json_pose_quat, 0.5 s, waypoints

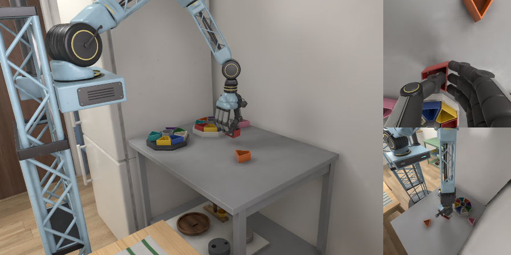R 675 4 75, -5 0 -100, -100 -1 5, 1, tips 0 -14 176, 30 10 178, 0 10 178, -30 9 179. Camera -128 -1081 579, 46 82 -34, 86 -50 -6
{"arm": {"position": [0.675, 0.004, 0.075], "rotation": [0.017, 0.710, -0.704, -0.019], "gripper": 0.001, "thumb": [0.000, -0.014, 0.176], "index": [0.030, 0.010, 0.178], "middle": [0.000, 0.010, 0.178], "ring": [-0.030, 0.009, 0.179]}}

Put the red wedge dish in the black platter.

{"arm": {"position": [0.571, 0.068, 0.112], "rotation": [0.020, 0.717, -0.696, -0.020], "gripper": 0.000, "thumb": [0.000, 0.003, 0.168], "index": [0.030, 0.000, 0.174], "middle": [0.000, 0.003, 0.175], "ring": [-0.030, -0.001, 0.175]}}
